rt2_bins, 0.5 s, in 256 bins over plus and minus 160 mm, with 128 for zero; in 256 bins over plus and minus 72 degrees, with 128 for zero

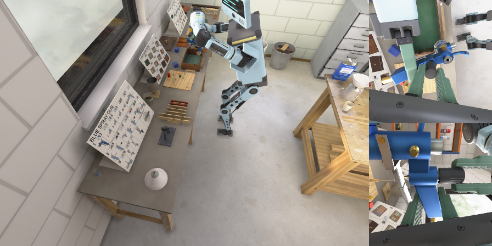R 492 -47 1096, 9 99 5, -24 -3 97, 28. L 451 -55 1138, 0 -1 -100, -90 43 0, 20. Base. Camera 255 1608 2079, 10 -60 -79, -98 -18 1

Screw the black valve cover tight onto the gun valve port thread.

0 128 128 128 128 128 128 254 128 128 128 128 128 25 255 128 128 128
